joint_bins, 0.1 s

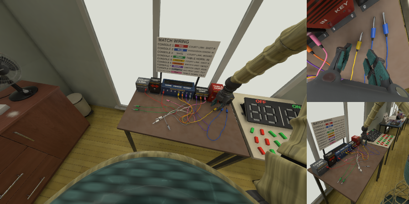R joints 134 22 -11 103 -15 -28 47, 688 -475 64, -1 0 -100, -84 -55 0, 46. Torso joints 630. Base. Camera 129 4 697, 67 4 -74, 6 -100 0

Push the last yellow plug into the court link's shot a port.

125 129 129 127 127 130 126 55 128 128 128 128
